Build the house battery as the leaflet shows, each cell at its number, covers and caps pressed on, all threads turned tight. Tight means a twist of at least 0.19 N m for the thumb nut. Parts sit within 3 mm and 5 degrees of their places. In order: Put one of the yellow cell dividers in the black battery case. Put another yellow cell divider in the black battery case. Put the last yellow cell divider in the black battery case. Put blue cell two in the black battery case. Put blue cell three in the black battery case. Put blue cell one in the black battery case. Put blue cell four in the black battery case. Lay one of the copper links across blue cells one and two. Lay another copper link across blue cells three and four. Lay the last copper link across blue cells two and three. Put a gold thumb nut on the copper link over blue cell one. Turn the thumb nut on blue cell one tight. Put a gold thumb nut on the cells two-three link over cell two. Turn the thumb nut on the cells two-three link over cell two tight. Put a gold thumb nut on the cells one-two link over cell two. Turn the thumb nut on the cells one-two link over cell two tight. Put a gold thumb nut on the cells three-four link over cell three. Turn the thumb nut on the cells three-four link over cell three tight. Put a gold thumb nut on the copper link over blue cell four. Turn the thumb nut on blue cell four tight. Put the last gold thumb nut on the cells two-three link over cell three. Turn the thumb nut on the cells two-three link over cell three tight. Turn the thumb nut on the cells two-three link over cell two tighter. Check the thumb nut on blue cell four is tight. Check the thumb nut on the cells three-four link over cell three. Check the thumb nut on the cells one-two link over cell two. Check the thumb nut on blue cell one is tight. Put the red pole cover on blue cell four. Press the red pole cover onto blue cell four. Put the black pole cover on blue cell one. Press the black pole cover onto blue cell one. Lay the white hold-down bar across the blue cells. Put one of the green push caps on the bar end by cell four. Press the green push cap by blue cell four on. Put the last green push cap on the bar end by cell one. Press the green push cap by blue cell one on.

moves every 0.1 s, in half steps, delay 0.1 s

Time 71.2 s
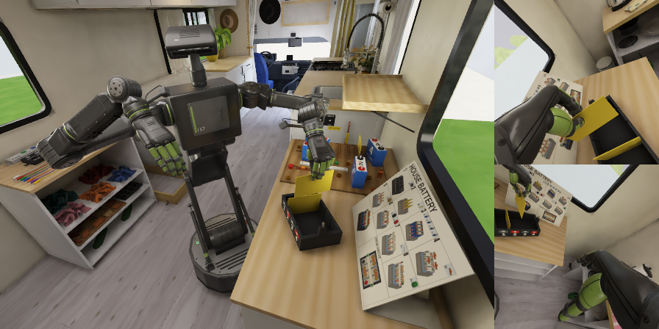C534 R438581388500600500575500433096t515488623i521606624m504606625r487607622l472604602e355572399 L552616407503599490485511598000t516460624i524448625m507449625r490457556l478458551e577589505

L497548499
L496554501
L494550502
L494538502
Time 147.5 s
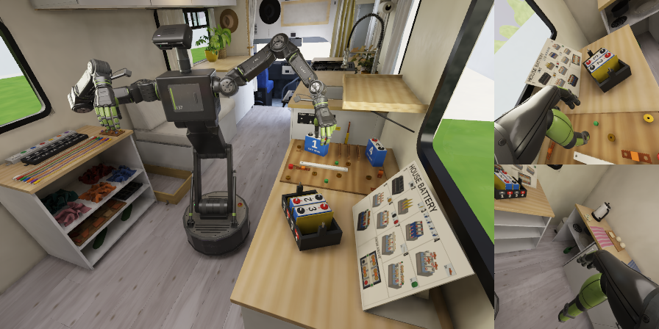C534 R361580480499600500532500405096t515488623i521606624m504606625r487607622l472604602e295572532 L579619483502600500485501599056t515489624i524418626m506418625r490460566l479461559e543531563

B467508500
B475506500
B484504500
B493501500
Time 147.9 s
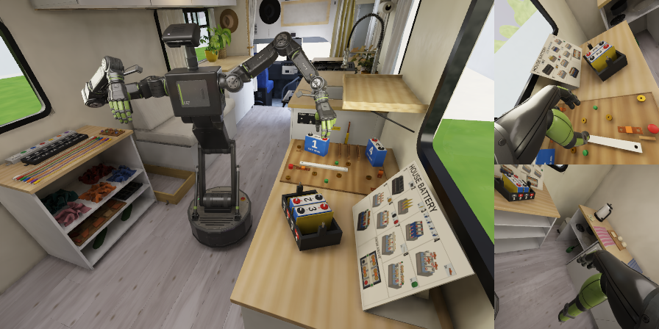C534 R364581493500600500531500405096t515488623i521606624m504606625r487607622l472604602e298572544 L582618496502600500485501599056t515489624i524418626m506418625r490460566l479461559e546530574

hold
hold
hold
hold
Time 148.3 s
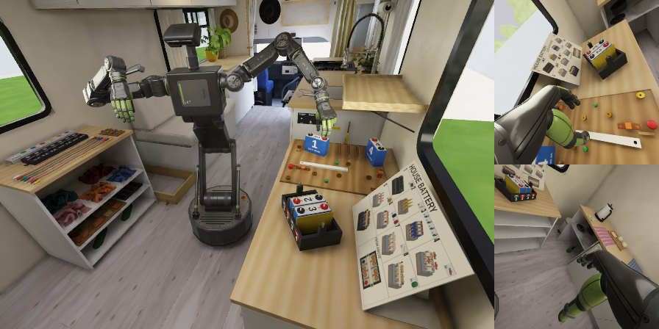C534 R365581493500600500532500405096t515488623i521606624m504606625r487607622l472604602e298572544 L583619496502600500485500599056t515489624i524418626m506418625r490460566l479461559e546531575

hold
hold
hold
hold
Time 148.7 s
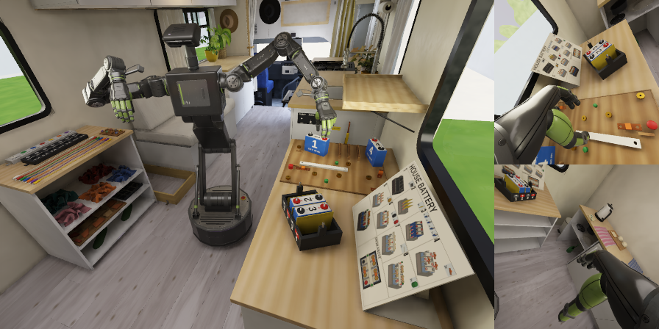C534 R365581493500600500532500405096t515488623i521606624m504606625r487607622l472604602e298572543 L583619496502600500485500599056t515489624i524418626m506418625r490460566l479461559e546531575

hold
L481504524499508498500
L463510550501516496500
L449514570500524494500
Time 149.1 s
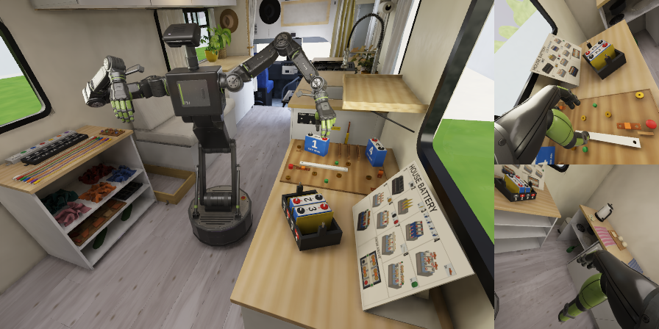C534 R365581493500600500532500405096t515488623i521606624m504606625r487607622l472604602e298572543 L581620499503600500489500599056t515489624i524418626m506418625r490460566l479461559e545530580

L438518582501530491500
L433522586501530491500
L436522587499530492500
L443524584500532494500
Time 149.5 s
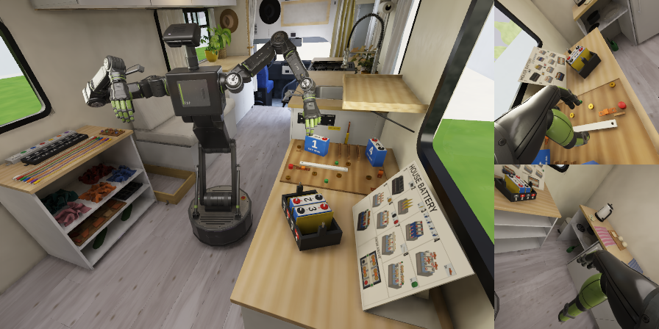C534 R365581493500600500532500405096t515488623i521606624m504606625r487607622l472604602e298572544 L568625517509600499510500599056t515489624i524418626m506418625r490460566l479461559e541531597

L459524581499534492500
L501526568499536492500
L544526550499536492500e509564543
L579528535499536492500e525574521
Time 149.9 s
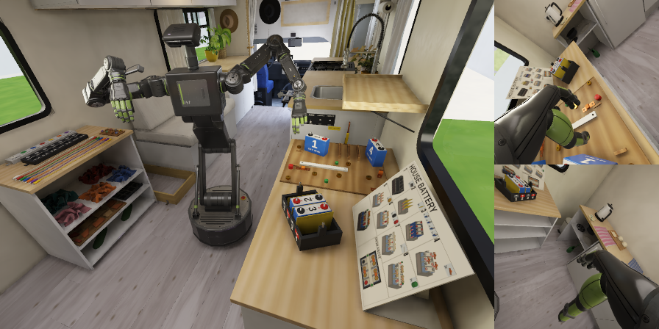C534 R364581493500600500532500405096t515488623i521606624m504606625r487607622l472604602e298572544 L562629531514599495532500595056t515489624i524418626m506418625r490460566l479461559e538537609

L597528527499534492500e533574498
L602526523497532492500
L599524521497532492500
L583520519497528492500
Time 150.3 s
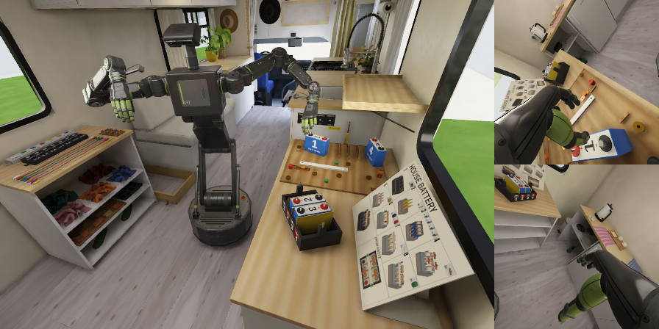C534 R365581493500600500532500405096t515488623i521606624m504606625r487607622l472604602e298572544 L585636539518598488558499581056t515489624i524418626m506418625r490460566l479461559e547557608

L565514515498520494500
L537506508499510496500
L510498503499504498500
hold
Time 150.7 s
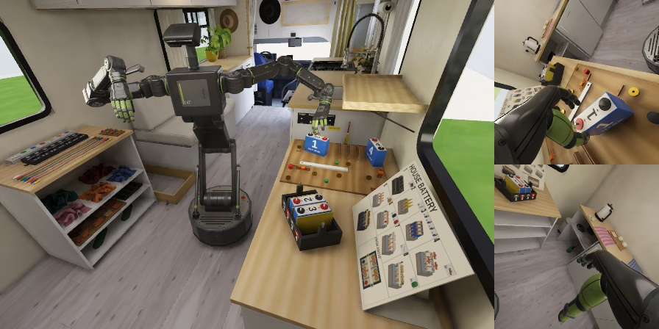C534 R365581493500600500532500405096t515488623i521606624m504606625r487607622l472604602e298572544 L596639541519597484568499573056t515489624i524418626m506418625r490460566l479461559e550562603

L498496501
L499500498
L498512494
L494522489
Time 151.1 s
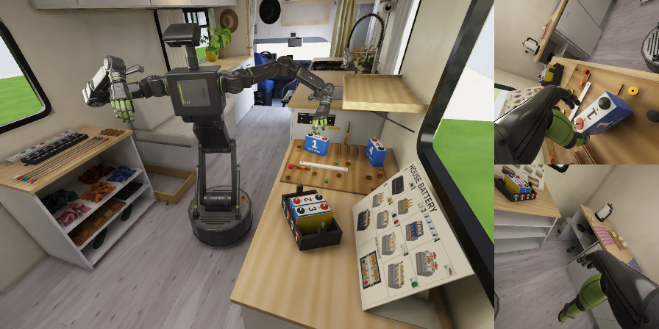C534 R364581493500600500532500405096t515488623i521606624m504606625r487607622l472604602e298572544 L596639541519597484569499573056t515489624i524418626m506418625r490460566l479461559e551562603

L495528491
L497530497
L498530501501500497500
L497528499
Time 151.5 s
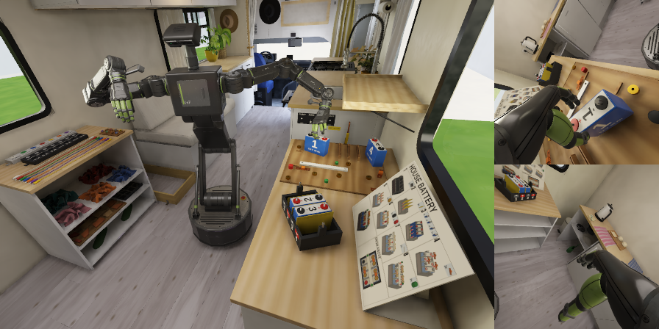C534 R365581493500600500532500405096t515488623i521606624m504606625r487607622l472604602e298572544 L596646540519597484568499573056t515489624i524418626m506418625r490460566l479461559e552565601

L497520499
L498510501
hold
hold
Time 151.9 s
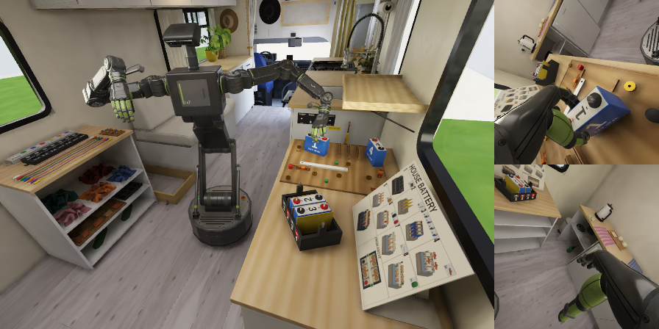C534 R365581493500600500532500405096t515488623i521606624m504606625r487607622l472604602e298572544 L596650540520597484569498573056t515489624i524418626m506418625r490460566l479461559e552567600

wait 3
L496496499
L495494498
hold
hold
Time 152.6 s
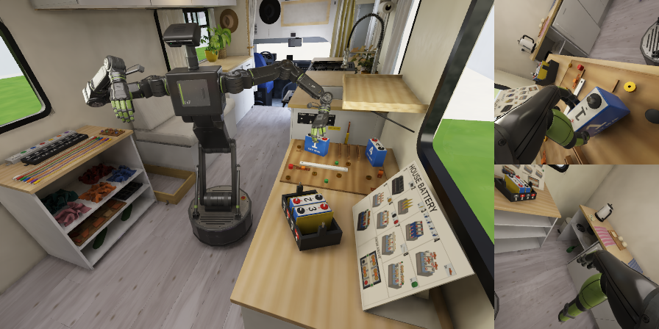C534 R365581493500600500532500405096t515488623i521606624m504606625r487607622l472604602e298572544 L595650540520597485569498573056t515489624i524418626m506418625r490460566l479461559e552566600

Lt500498500m500501500
Lt500494500i500504499m500505500
hold
Lt500495500i500505500m500505500
Lt500501500i500505500m500505500
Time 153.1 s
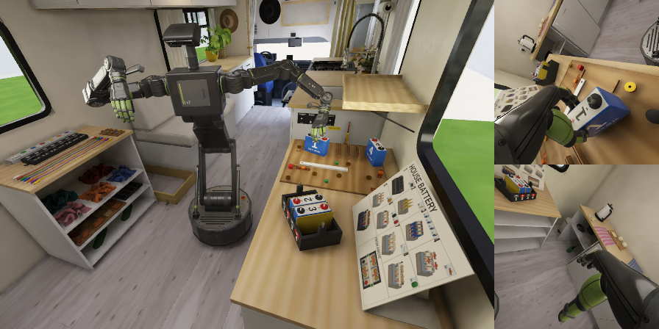C534 R365581493500600500532500405096t515488623i521606624m504606625r487607622l472604602e298572544 L596650539520597484569498573047t515484624i524422625m506422625r490460566l479461559e552566600

Li500505500m500505500
Lt500501500i500499500m501500500
L498498501t501478496i499508499m500508498r500500498l500500499
Lt504459487i498517496m499517494r500500497l500500497
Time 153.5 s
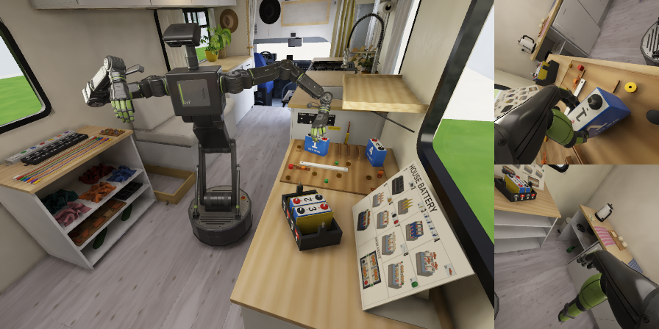C534 R365581493500600500532500405096t515488623i521606624m504606625r487607622l472604602e298572544 L595650539520597484569498573047t515486624i524424625m507424625r490460566l479461559e552566600

Lt505450479i498525493m499524491
Li498525493r500500497l500500497
Lt506451479i498527492m499526490r500500497
Lr500500497l501499498
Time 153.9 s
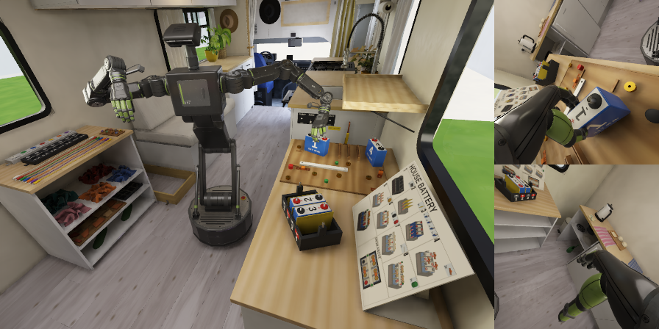C534 R365581493500600500532500405096t515488623i521606624m504606625r487607622l472604602e298572544 L596650540520597484569498573041t515481624i524425625m506425625r490460562l479460556e552566600

Lt506451478r500500497l501499498
hold
Lr500499497l500500498
L498490501
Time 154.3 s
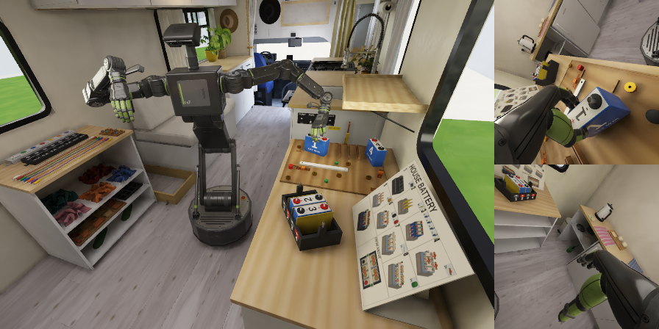C534 R365581493500600500532500405096t515488623i521606624m504606625r487607622l472604602e298572544 L595650539520597485569498573041t515481624i524425625m506425625r491460559l479460554e552566600

L498480501
L490466497498498501500r499499499l500499499e493490515
L475454490498494501500
L454450485500488500500
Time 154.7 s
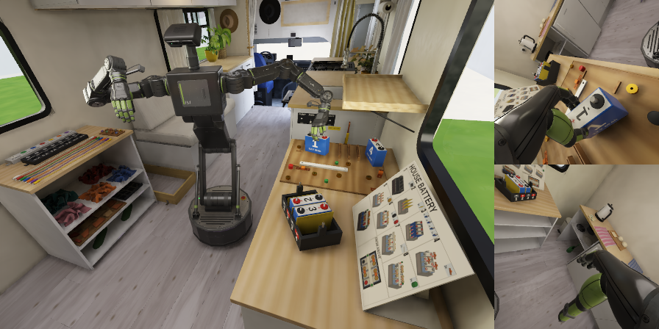C534 R365581493499600500532500405096t515488623i521606624m504606625r487607622l472604602e298572544 L595647539520597484568498573041t516482624i524425625m506425625r490459557l479459552e552565601

L437440480501484502500r500499499l500499499
L427442475501480502500
L424448472501478502500
L421452471501476504500e475448513
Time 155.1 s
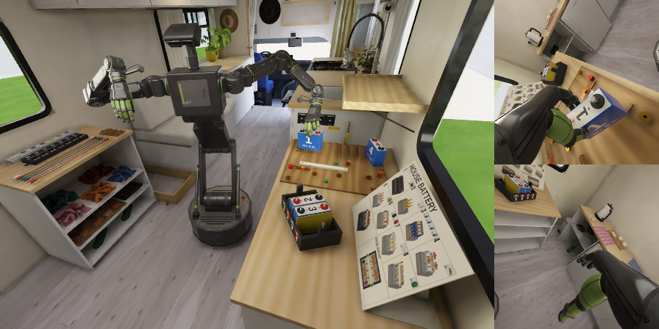C534 R364581493500600500531500405096t515488623i521606624m504606625r487607622l472604602e298572544 L581638534521597488558498582041t516482624i524425625m506425625r490458556l478458551e547555608

L421450469501476504500e474442505
L420450467501476502500e475434490
L422450467501476502500e475426477
L432446459499476503500e475424460
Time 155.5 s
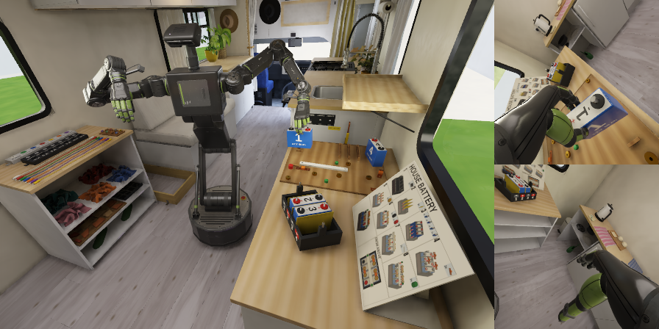C534 R365581493499600500532500405096t515488623i521606624m504606625r487607622l472604602e298572544 L565629527522597492542498591041t516482624i524425625m506425625r490458556l478458551e541541608

L446442445499472503500
L467442431499472503500
L491446422499474503500
L509448418499476503500
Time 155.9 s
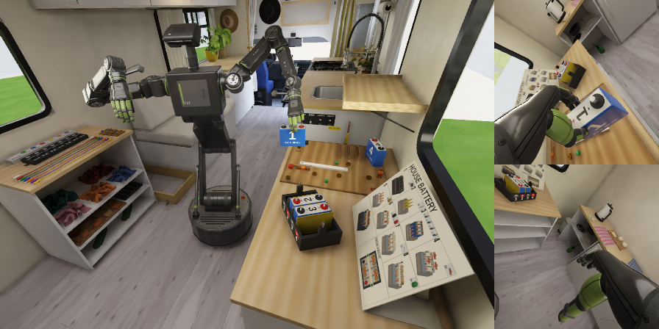C534 R365581493500600500532500405096t515488623i521606624m504606625r487607622l472604602e298572544 L555618512521598497521498598041t516482624i524425625m506426625r490458556l478458551e535521591

L517448417499476503500
L519448419499478503500
L520448420499478503500
L520450425498478501500t503450478r500499500
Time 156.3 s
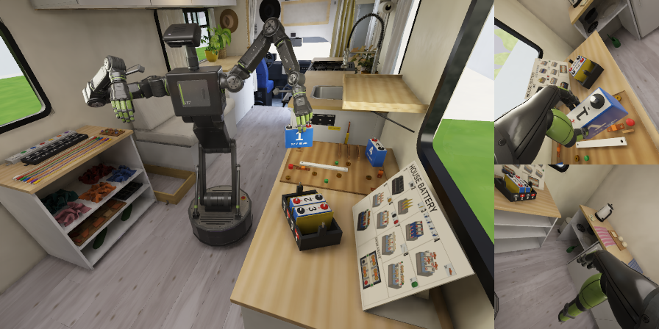C534 R365581493499600500532500405096t515488623i521606624m504606625r487607622l472604602e298572544 L560610494519598501503498600041t516482624i524425625m506426625r490458556l478458551e531513571

L519452429498480501500
L516458439498482501500
L514462450498486501500
L510468462498488501500
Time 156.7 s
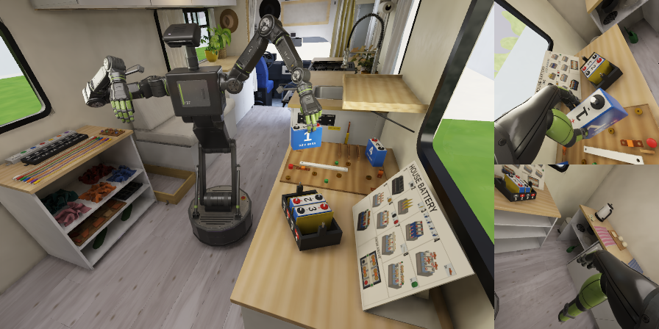C534 R365581493500600500532500405096t515488623i521606624m504606625r487607622l472604602e298572544 L565603479518598504490498599041t515482624i524425625m506425625r490457556l478458551e526510557

L508472474498490501500
L502478487
hold
L496486501498500501500
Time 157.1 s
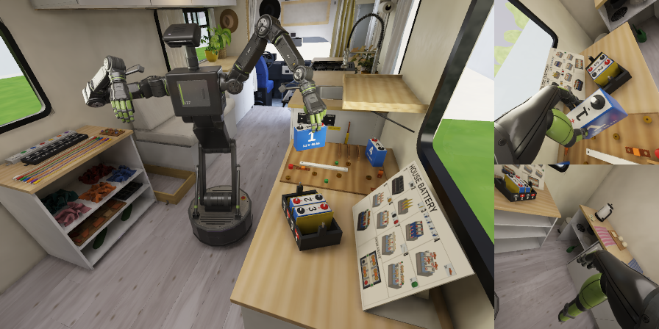C534 R365581493500600500532500405096t515488623i521606624m504606625r487607622l472604602e298572544 L566601475518598504485499599041t515482624i524425625m506425625r490457556l478458551e524510552

L497488503
hold
B503499500
B512497500
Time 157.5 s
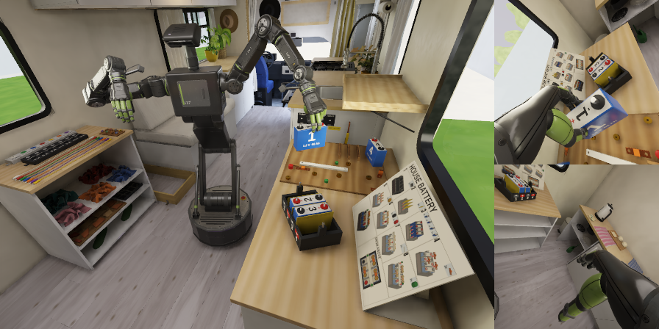C534 R365581493500600500532500405096t515488623i521606624m504606625r487607622l472604602e298572543 L566601475518598503485499599041t515482624i524426625m506425625r490457556l478458551e524510552

B524495499
B535493499
B543490499
B549489499
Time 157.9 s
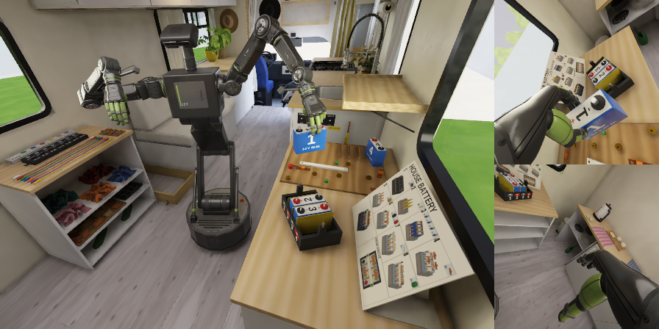C534 R361580483499600499531500405096t515488623i521606624m504606625r487607622l472604602e295572535 L563601465518598503485500599041t514482624i524426625m506425625r490457556l478458551e522510543

B552489499
B552489499
B548489498
B543489498
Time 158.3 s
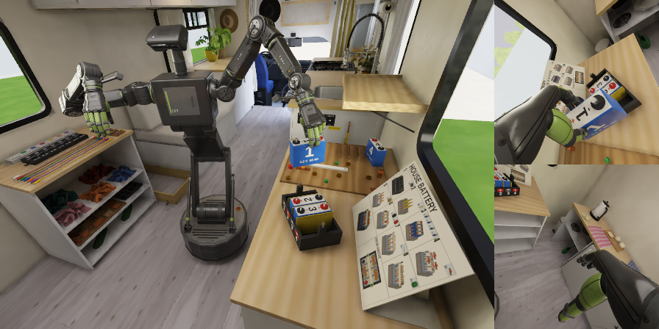C534 R352581458500600500531500405096t515488623i521606624m504606625r487607622l472604602e287572509 L553600439518598503486499599041t514482624i524426625m506425625r490457556l478458551e513510516

Lt506450477 B535492499
B526495500
B514497500
hold
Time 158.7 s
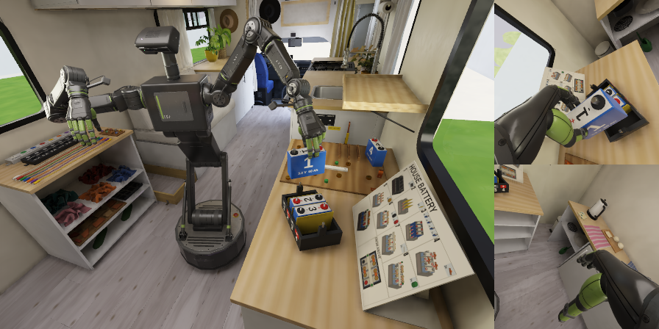C534 R350581444500600501531501405096t515488623i521606624m504606625r487607622l472604602e283572498 L551602425518598504486499599041t515482624i524426625m506425625r490457556l478458551e510510505

hold
hold
hold
hold
